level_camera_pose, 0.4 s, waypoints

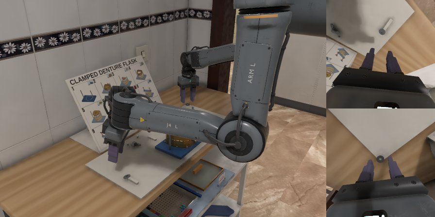R 119 596 1318, -1 100 0, -93 0 -36, 42. L -151 523 746, -19 97 15, -24 10 -96, 36. Base. Camera 633, 0 44 90, 100 1 0
R530649579499600500407500464042 L462631437481597515476510404036 B500500500

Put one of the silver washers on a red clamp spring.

R530654579500600500407500464042
